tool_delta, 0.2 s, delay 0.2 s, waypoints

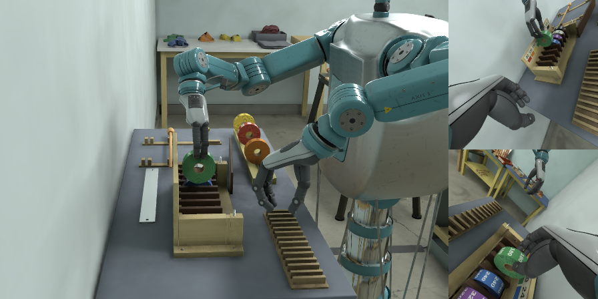R -50 416 1150, 0 100 0, 10 0 -99, 19, tips 15 30 124, 24 64 125, 6 64 125. L 116 397 824, 0 100 0, 91 0 -41, 24, tips 15 -27 124, 24 -66 125, 6 -67 126. Base. Camera 601, 1 34 94, 100 -3 0

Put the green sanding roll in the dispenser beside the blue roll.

R499500524500499501485t501513496i499492498m499493498 L500500500500500500500t500500500i500500500m500500500 B500501500
